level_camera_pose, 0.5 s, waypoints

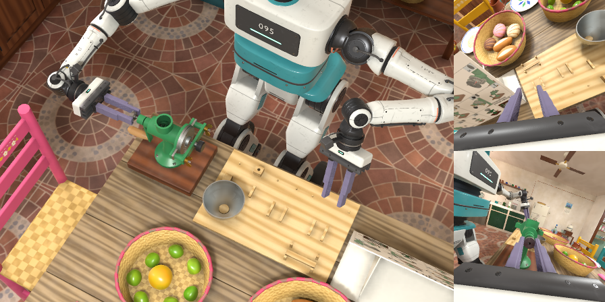R -286 1500 961, 89 -1 -46, -45 -18 -87, 27. L 275 1490 693, -13 87 -47, -70 26 67, 41. Base. Camera 1664, -1 87 49, 100 1 0
R429875490589499454455482413027 L569872423487587453430526567041 B500500500

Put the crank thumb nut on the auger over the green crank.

R430875489589499454455482412000
